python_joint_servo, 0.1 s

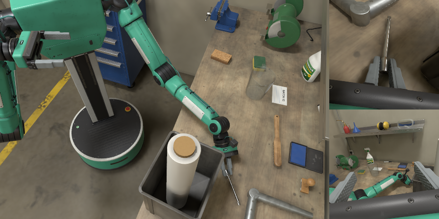R joints 54 14 -13 134 -107 78 9, 456 -27 551, 33 94 -7, 95 -32 3, 110. L joints 39 15 6 52 35 -46 145, 856 418 16, 78 -15 -61, -18 -98 0, 17. Torso joints 771. Camera 1084 18 1046, -51 23 -83, 41 91 0
right.servo_j([0.938, 0.242, -0.220, 2.331, -1.872, 1.365, 0.165])
right.gripper.move(0.110)
left.servo_j([0.689, 0.264, 0.101, 0.906, 0.605, -0.812, 2.539])
left.gripper.move(0.017)
torso.move(0.771)

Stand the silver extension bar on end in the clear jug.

right.servo_j([0.938, 0.242, -0.220, 2.332, -1.873, 1.365, 0.165])
left.servo_j([0.688, 0.265, 0.101, 0.918, 0.599, -0.820, 2.547])
left.gripper.move(0.001)
